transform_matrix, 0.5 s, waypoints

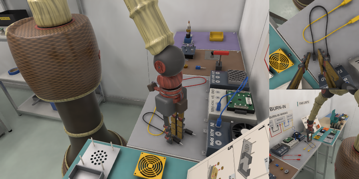R 466 -501 23, 4 -5 -100, 79 61 0, 29. Base. Camera 351 -932 541, 1 81 -58, 99 -8 -10
matrix: -0.607 0.793 0.044 0.466 0.792 0.609 -0.051 -0.501 -0.067 0.003 -0.998 0.023; gripper: 0.029
base: 0.000 0.000 0.000

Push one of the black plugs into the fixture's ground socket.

matrix: -0.607 0.793 0.043 0.466 0.792 0.609 -0.052 -0.502 -0.067 0.003 -0.998 0.022; gripper: 0.000
